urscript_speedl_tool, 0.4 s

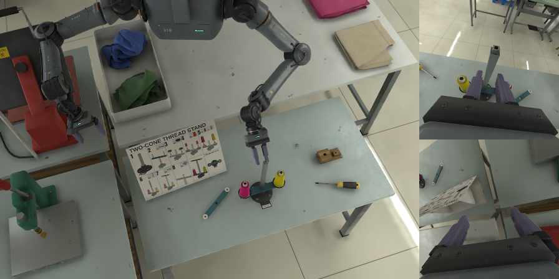R -575 1556 936, 27 94 -19, -95 23 -21, 94. L 152 1627 839, 22 60 -77, -96 0 -28, 31. Base. Camera 1899, -4 86 50, 100 4 0

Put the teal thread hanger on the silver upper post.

speedl(in_tool([0.000, 0.000, 0.000, 0.00, 0.00, 0.00]), a=5) # right
rq_move(0) # right
speedl(in_tool([-0.043, 0.066, -0.039, -0.22, 0.01, 0.33]), a=5) # left
rq_move(170) # left
set_base([0.000, 0.000, 0.000])
